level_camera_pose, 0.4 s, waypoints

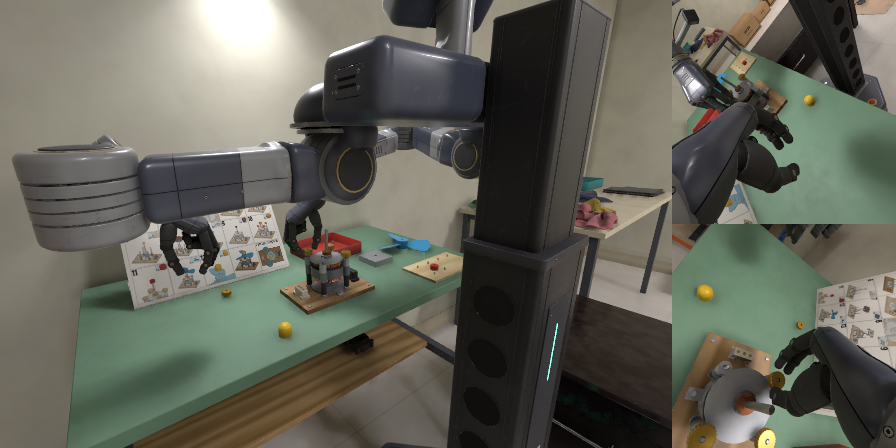R -80 264 772, 9 99 9, -93 11 -36, 24, tips 14 27 124, 23 66 125, 6 66 125, -10 40 61, -22 39 55. L -286 235 575, 0 100 0, -96 0 -28, 26, tips 15 -26 124, 24 -68 125, 6 -68 125, -10 -40 66, -22 -39 59. Base. Camera 388, 0 26 97, 100 2 0
R480566443509599509407511464024t500500500i500500500m500500500r500500500l500500500 L429559394500600500404500472026t500500500i500500500m500500500r500500500l500500500 B500500500

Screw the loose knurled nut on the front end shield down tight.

R480566443501599512452511413024r500500503l501500503 L429559394500600500404500472027
